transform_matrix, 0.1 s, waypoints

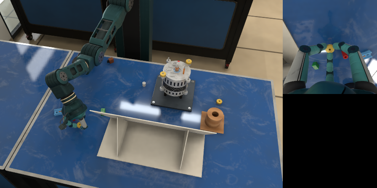R 695 -22 31, 0 0 -100, -56 -83 0, 19, tips 0 -18 151, 16 9 152, -15 9 151. Base. Camera 1214 387 981, -61 -16 -78, -24 97 -1
matrix: 0.828 -0.561 -0.001 0.695 -0.561 -0.828 0.002 -0.022 -0.002 -0.001 -1.000 0.031; gripper: 0.019; thumb: 0.000 -0.018 0.151; index: 0.016 0.009 0.152; middle: -0.015 0.009 0.151
base: 0.000 0.000 0.000

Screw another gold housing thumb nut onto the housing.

matrix: 0.823 -0.568 0.002 0.695 -0.568 -0.823 -0.002 -0.022 0.003 0.001 -1.000 0.061; gripper: 0.005; thumb: 0.000 -0.005 0.144; index: -0.003 -0.002 0.140; middle: 0.003 -0.001 0.140
base: 0.000 0.000 0.001
